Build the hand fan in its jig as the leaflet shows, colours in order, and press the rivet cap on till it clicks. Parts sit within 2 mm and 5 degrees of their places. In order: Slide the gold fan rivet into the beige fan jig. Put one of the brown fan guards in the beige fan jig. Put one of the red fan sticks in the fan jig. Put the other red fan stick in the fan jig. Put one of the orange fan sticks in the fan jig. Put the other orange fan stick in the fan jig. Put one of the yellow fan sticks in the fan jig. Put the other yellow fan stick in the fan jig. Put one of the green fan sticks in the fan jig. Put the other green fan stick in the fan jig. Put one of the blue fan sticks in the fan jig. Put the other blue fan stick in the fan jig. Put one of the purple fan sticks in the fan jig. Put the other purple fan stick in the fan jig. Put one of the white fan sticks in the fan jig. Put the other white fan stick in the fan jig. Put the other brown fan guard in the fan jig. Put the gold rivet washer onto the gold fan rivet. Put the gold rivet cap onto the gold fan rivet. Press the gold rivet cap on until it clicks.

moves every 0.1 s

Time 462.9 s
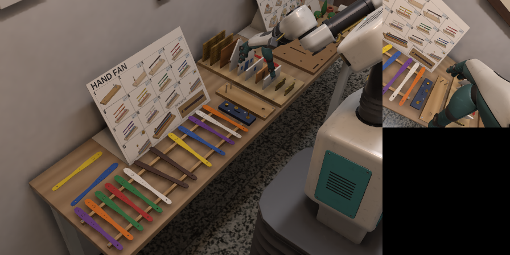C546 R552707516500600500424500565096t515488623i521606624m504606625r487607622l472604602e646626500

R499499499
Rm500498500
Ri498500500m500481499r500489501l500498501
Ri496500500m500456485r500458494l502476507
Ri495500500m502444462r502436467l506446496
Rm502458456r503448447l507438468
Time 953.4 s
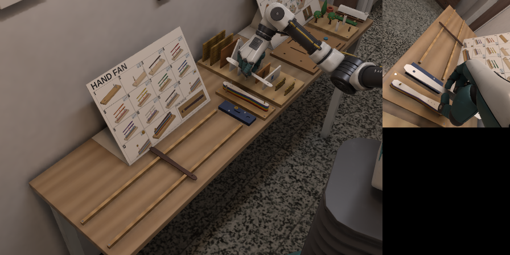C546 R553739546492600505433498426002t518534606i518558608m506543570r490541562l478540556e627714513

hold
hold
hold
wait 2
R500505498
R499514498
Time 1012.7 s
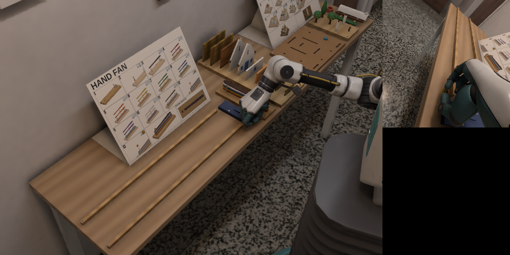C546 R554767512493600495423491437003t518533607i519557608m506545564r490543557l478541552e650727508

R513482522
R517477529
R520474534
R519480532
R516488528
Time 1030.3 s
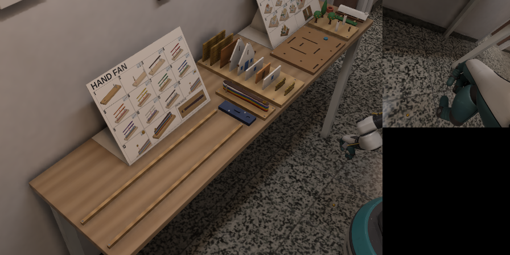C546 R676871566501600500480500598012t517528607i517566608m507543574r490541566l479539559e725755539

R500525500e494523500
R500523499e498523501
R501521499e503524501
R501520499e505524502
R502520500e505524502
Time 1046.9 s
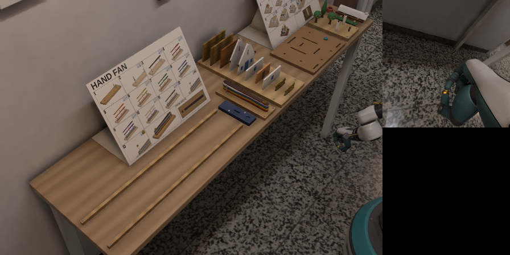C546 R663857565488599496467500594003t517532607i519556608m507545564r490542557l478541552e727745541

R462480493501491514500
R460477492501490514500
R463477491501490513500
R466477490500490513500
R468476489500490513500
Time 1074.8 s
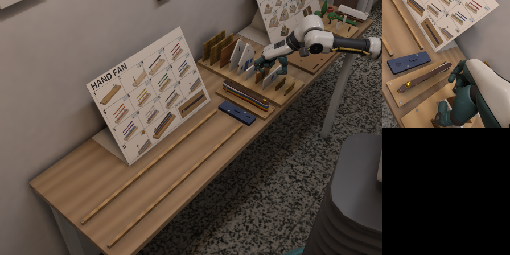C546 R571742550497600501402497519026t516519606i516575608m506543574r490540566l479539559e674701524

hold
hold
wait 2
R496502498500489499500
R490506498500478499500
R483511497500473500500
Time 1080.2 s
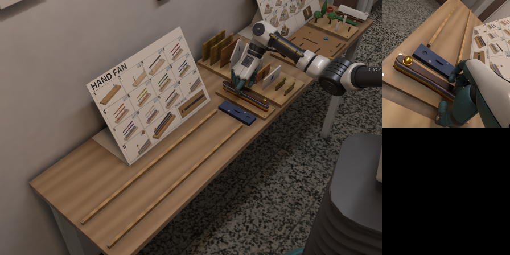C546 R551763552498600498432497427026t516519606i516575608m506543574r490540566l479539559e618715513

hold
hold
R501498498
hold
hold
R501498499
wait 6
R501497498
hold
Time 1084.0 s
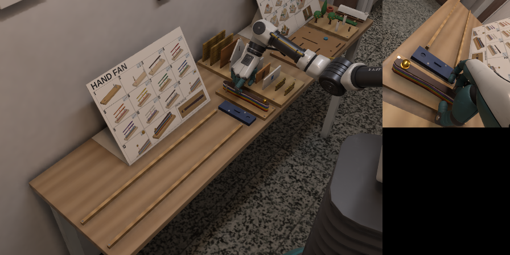C546 R551760551498600498432497427026t516519606i516575608m506543574r490540566l479539559e618715513

R501487498500501500500
R501485499500505501500
R503482499500509500500
R505480499501514500500
R508481498500517500500
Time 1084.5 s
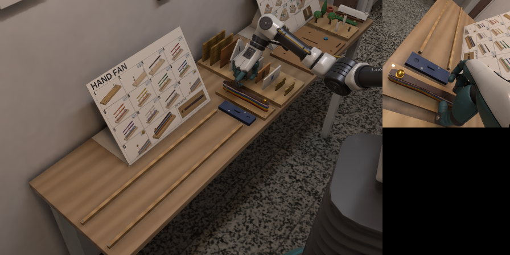C546 R551752551498600499423498436026t516519606i516575608m506543574r490540566l479539559e624716514

R511484498500518500500
R514486498500518500500
R516488498500518501500
R517490498500518501500
R517491498500518500500
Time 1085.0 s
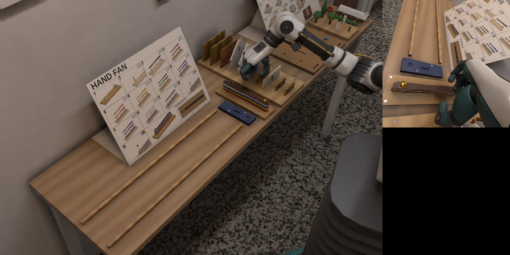C546 R558746550497600500407497464026t516519606i516575608m506543574r490540566l479539559e644718517

R517491498500518500500
R517491498499518500500
R518491498499518500500
R518492499500519500500
R516492498500519500500
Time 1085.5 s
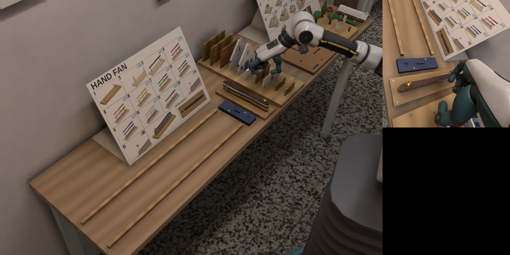C546 R568742550498600500400498497026t516519606i516575608m506543574r490540566l479539559e665709522

R512493497500518500500
R508495498500517500500
R504497499500511500500
R501498499
hold
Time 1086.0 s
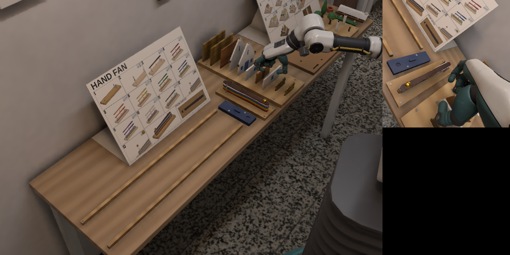C546 R572740550497600501402497519026t516519606i516575608m506543574r490540566l479539559e674700524

hold
hold
hold
R499499499
hold
hold
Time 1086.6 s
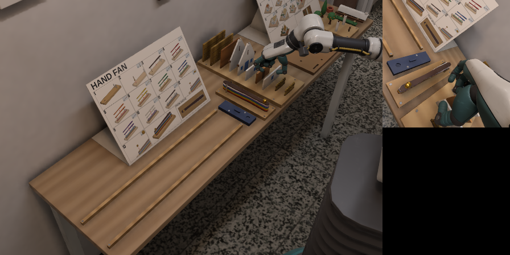C546 R571741550497600501402497519026t516519606i516575608m506543574r490540566l479539559e673701523

hold
hold
hold
hold
hold
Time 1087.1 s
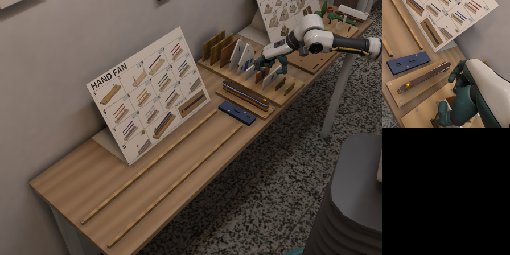C546 R571741550497600501402497519026t516519606i516575608m506543574r490540566l479539559e673701523

hold
hold
hold
hold
hold
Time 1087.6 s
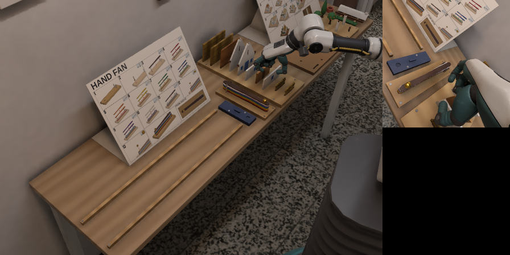C546 R571741550497600501402497519026t516519606i516575608m506543574r490540566l479539559e673701523

done
